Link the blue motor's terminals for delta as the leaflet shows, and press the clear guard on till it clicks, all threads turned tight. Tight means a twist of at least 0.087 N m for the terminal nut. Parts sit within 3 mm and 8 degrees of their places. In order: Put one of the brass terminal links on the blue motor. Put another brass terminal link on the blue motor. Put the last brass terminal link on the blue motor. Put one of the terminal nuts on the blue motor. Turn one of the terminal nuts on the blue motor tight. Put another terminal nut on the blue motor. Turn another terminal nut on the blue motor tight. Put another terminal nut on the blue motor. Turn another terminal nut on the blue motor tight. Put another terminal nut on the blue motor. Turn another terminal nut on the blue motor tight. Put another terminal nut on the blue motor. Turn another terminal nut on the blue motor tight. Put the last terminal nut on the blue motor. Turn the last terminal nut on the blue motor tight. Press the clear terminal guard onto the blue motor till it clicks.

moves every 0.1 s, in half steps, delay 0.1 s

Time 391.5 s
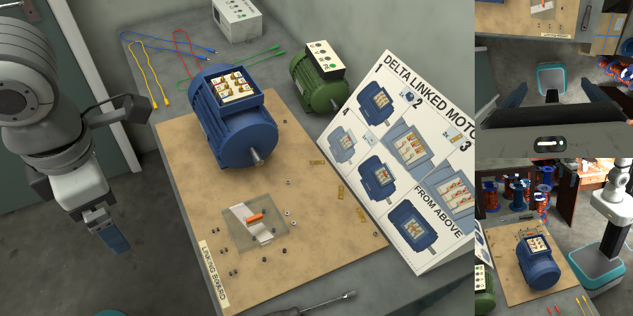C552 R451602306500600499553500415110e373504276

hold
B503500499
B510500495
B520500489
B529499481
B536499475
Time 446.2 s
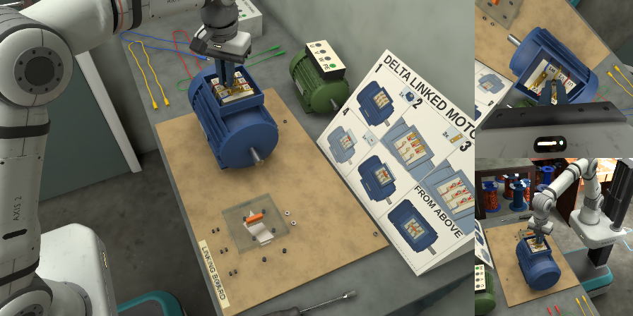C552 R486633409500600500407500538009e432559335

hold
R500500500500492500500
R500500500500452500500
R500500500500408498500
R500498500500388498500
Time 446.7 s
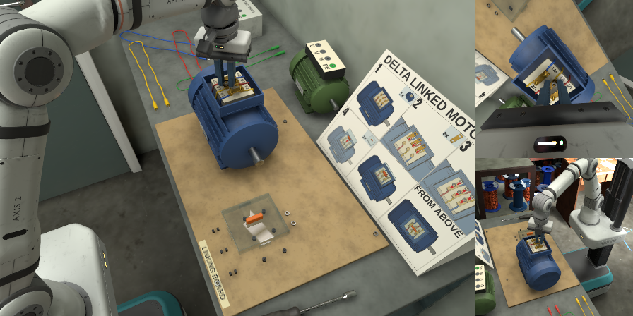C552 R487633409500600500400500503014e432559335

R500498500500386498500
R500500500500386500500
R500500500500384500500
R500500500500384500500
R500498498500386498500
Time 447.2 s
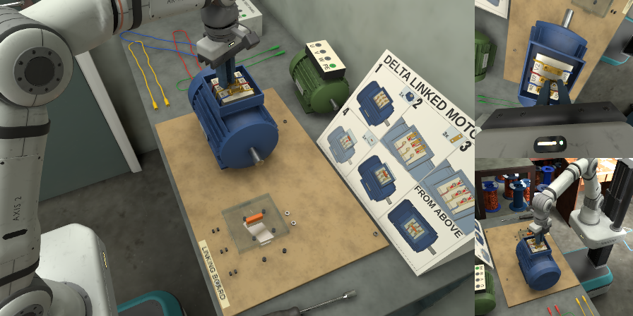C552 R487633409500600500442500418014e432559335

R500498500500386498500
R498498500500386500500
R500500500500384500500
R500500500500384498500
R500500500500386498500
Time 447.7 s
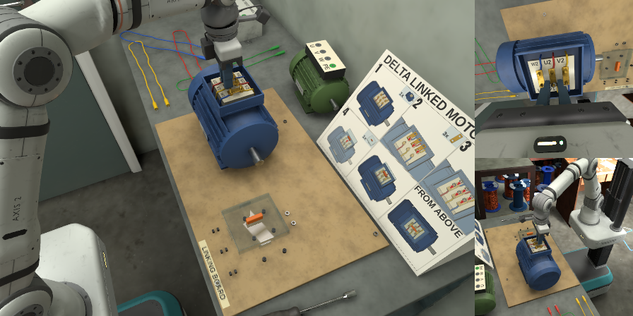C552 R487633409500600500555500417014e432559335

R500500500500386498500
R500500500500386500500
R500498498500384500500
R500498500500384498500
R500500500500386498500
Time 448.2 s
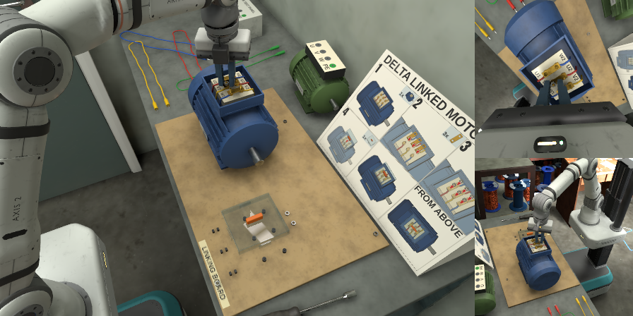C552 R487633409500600500600500499014e432559335

R498500500500386498500
R500500500500386498500
R500498500500384500500
R500498500500384500500
R500500498500386498500
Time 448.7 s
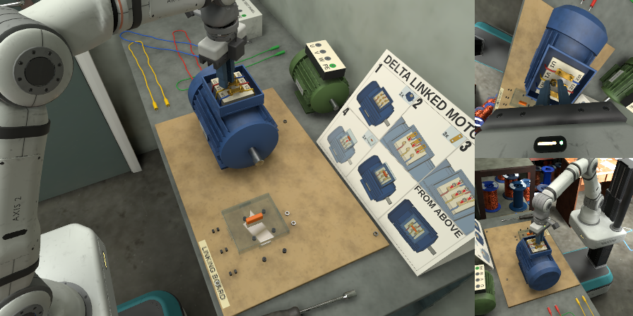C552 R487632409499600500547500588014e432559335

R500500498500394498500
R500500500500434500500
R500500500500476500500
hold
hold
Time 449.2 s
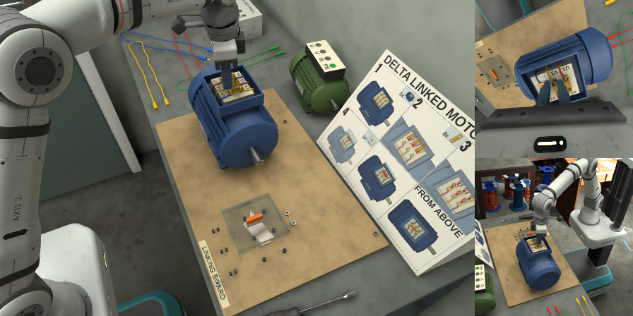C552 R487633409500600500486500599014e432559335

R500500500500500500486
hold
hold
hold
R500498498500510500500
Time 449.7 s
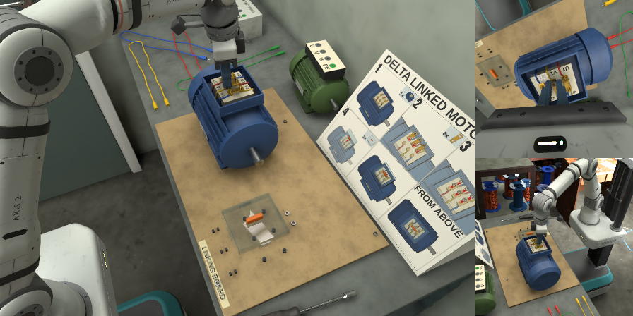C552 R487633409500600500486500599009e432559335

R500498498500550500500
R500500498500592500500
R500500498500610502500
R500500500500614502500
R500500500500616502500
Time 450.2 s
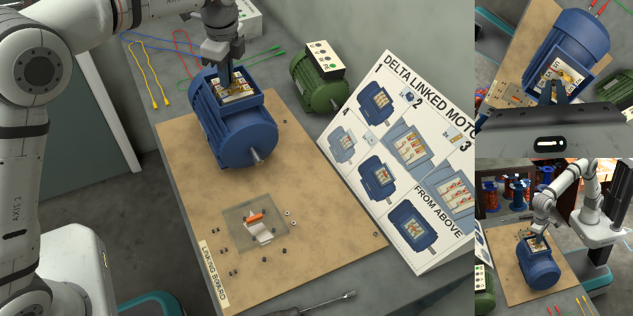C552 R486633409500600500561500579009e432559335

R500500500500616500500
R500500500500614500500
R500500500500614502500
R500500500500616502500
R500500500500616502500
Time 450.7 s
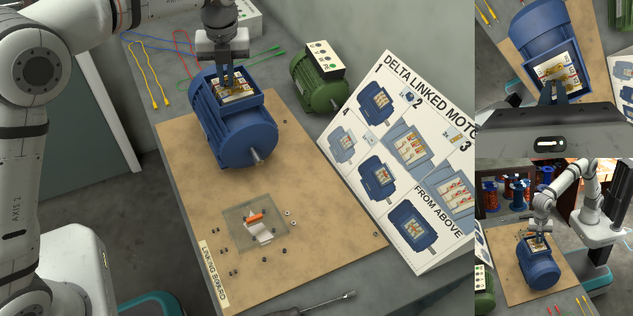C552 R486633409500600500600500493009e432559335

R502500500500614500500
R502500500500614500500
R502500500500616502500
R502500500500616502500
R502500500500614500500
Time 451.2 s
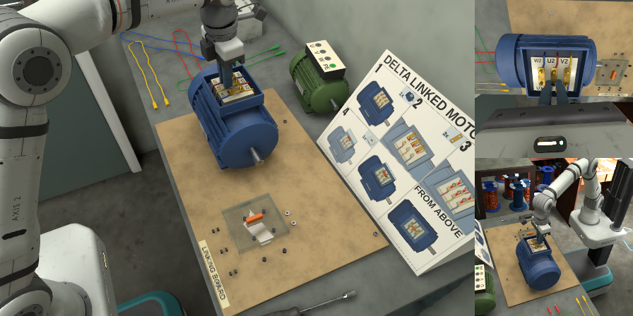C552 R486633409500600500539500408009e432559335

R502500500500614500500
R502500500500616500500
R502500498500616500500
R502500498500616500500
R502500498500616500500
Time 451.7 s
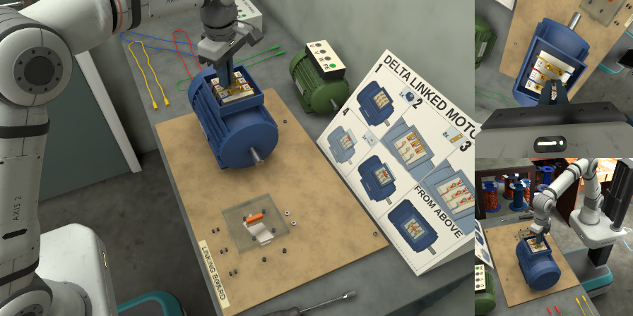C552 R486633409500600500429500430009e432559335

R502500498500614500500
R502500498500614502500
R502500498500616502500
R502500498500608500500
R502500498500566500500
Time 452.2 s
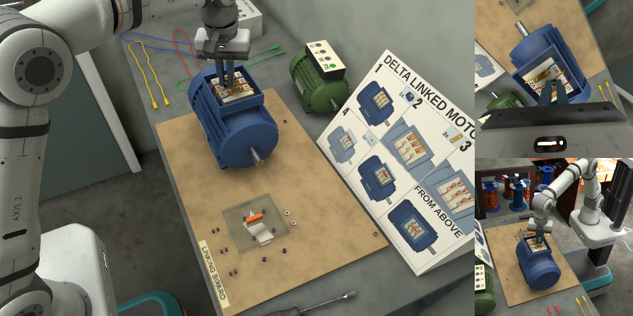C552 R486633409500600500404500529009e432559335

R500500498498522500500
R500500498498504500500
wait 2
R500500498500500500510
R500500498500500500505
hold
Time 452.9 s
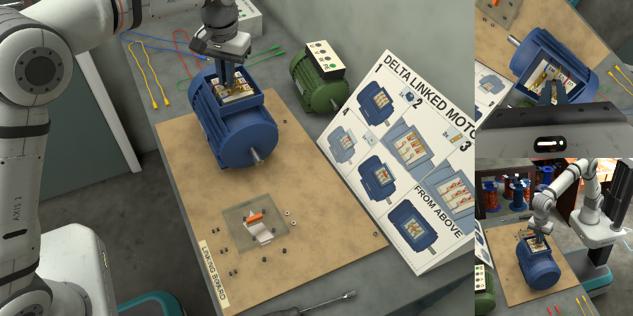C552 R486633409500600500408500539009e432559335

hold
R500498500500490500500
R500498500500450500500
R500500500500408500500
R500500500500390498500
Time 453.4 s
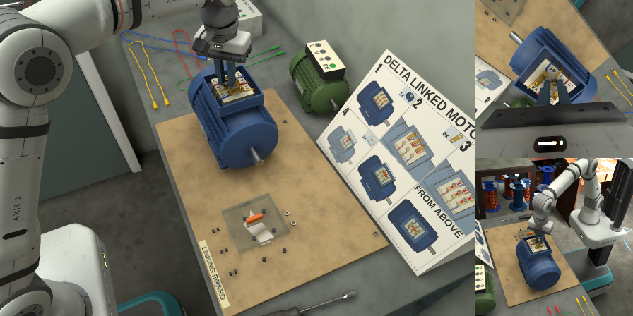C552 R487633409500600500401500514014e432559335

R500500500500386498500
R500498500500384500500
R500500500500384500500
R500500500500386500500
R498498498500386498500
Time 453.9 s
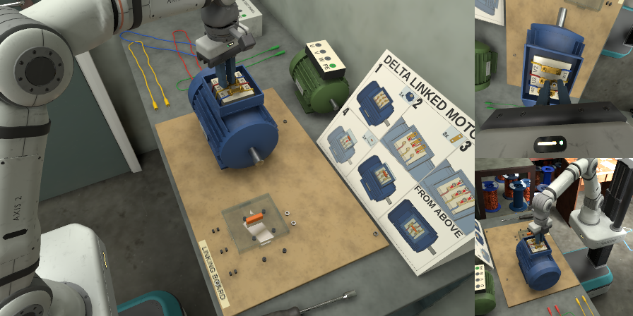C552 R487633409500600500433500426014e432559335

R500500500500386498500
R500500500500384500500
R500500500500384500500
R500498500500386500500
R500498500500386498500
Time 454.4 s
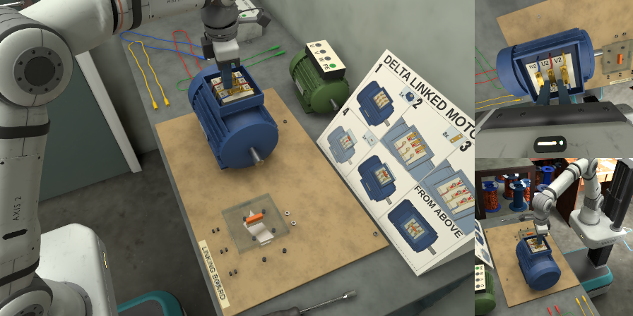C552 R487633409500600500545500411014e432559335

R500500500500384498500
R498500500500384500500
R500498500500386500500
R500500500500386498500
R500500498500386498500
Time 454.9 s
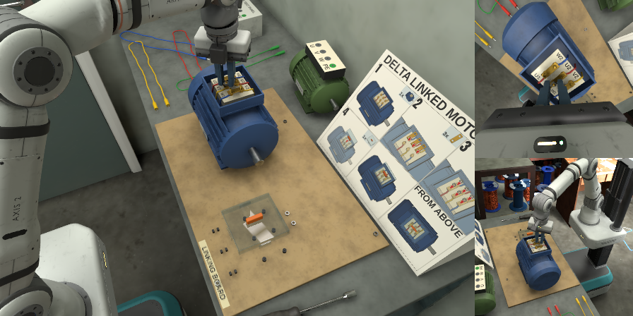C552 R487633409500600500600500498014e432559335

R500498500500384498500
R500498500500384500500
R500500500500386500500
R500500500500386498500
R500500498500386498500
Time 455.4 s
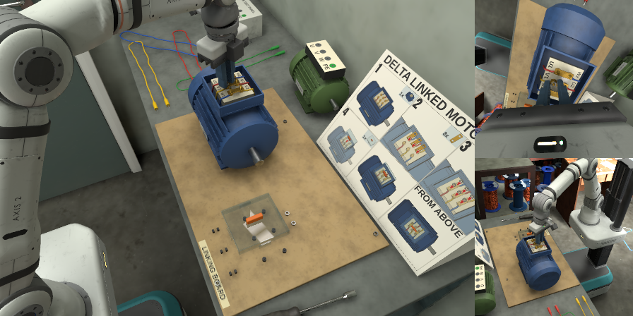C552 R487633409500600500548500588014e432559335

R498500498500392500500
R500498500500432500500
hold
hold
hold
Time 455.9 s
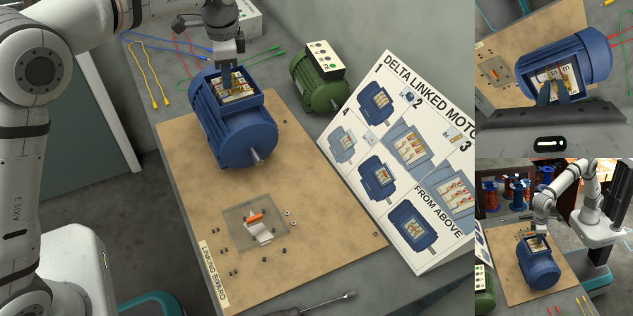C552 R487632409500600500487500599014e432559335

R500500500500500500486
hold
hold
hold
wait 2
R500500498500526500500
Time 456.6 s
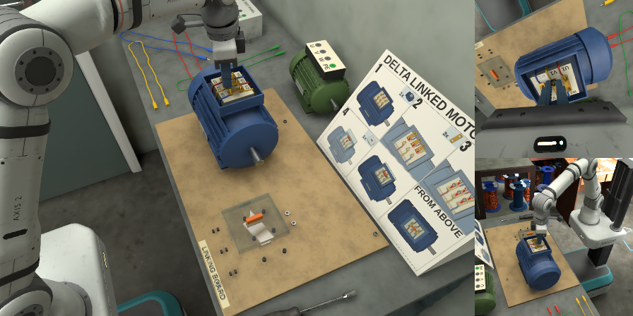C552 R487632409500600500487500599009e432559335

R500500498500572500500
R500500498500604500500
R500500500500614502500
R500500500500614502500
R500500500500614500500
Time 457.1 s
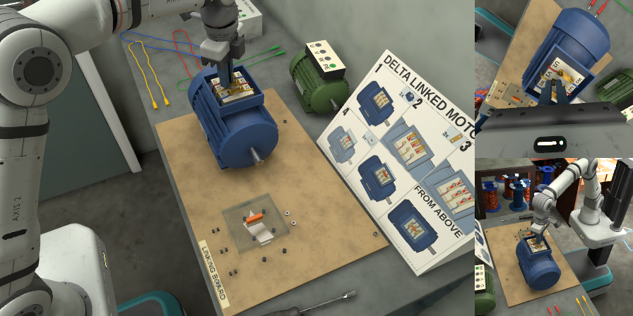C552 R487633409500600500562500579009e432559335

R500500500500616500500
R500500500500616502500
R500500500500614502500
R500500500500614500500
R502500500500616500500
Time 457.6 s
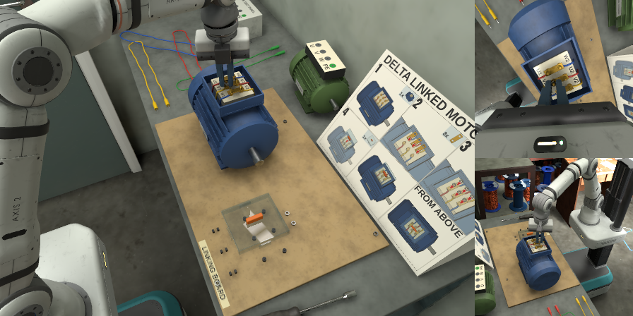C552 R486633409500600500598500482009e432558335

R502500500500616502500
R502500500500614502500
R502500500500614500500
R502500500500616500500
R502500500500616500500
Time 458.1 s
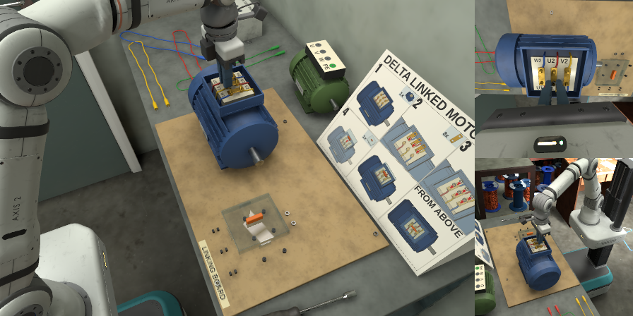C552 R486633409500600500529500404009e432559335

R502500500500614500500
R502500498500614500500
R502500498500614500500
R502500498500616500500
R502500498500616500500
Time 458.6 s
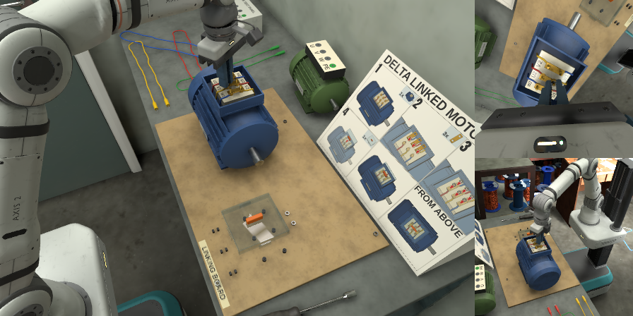C552 R486633409500600500429500430009e432559335

R502500498500614500500
R502500498500614502500
R502500498500616502500
R502500498500590500500
R500500498498542500500
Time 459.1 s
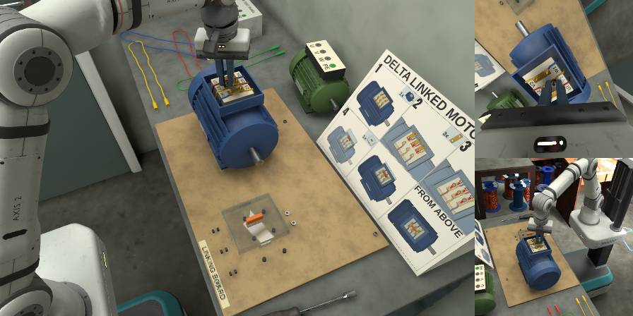C552 R486633409500600500402500521009e432559335

hold
hold
R500500498500500500510
R500500498500500500505
hold
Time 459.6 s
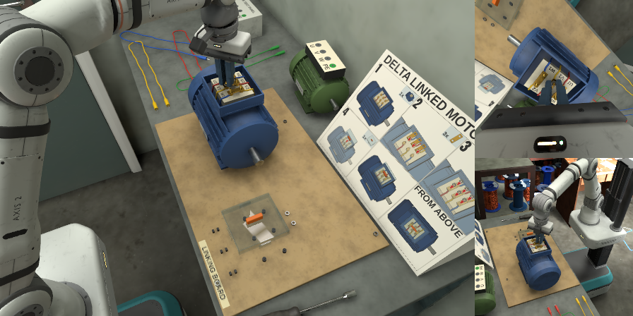C552 R486633409500600500408500539009e432559335

R500500498
R500500500500492500500
R500500500500452500500
R500500500500408500500
R500500500500388498500
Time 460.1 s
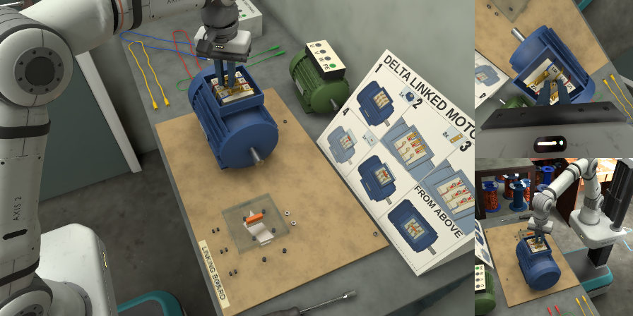C552 R486633409500600500400500504014e432559335

R500500500500386498500
R500498500500386500500
R500498500500384500500
R500500500500384500500
R498500500500386500500
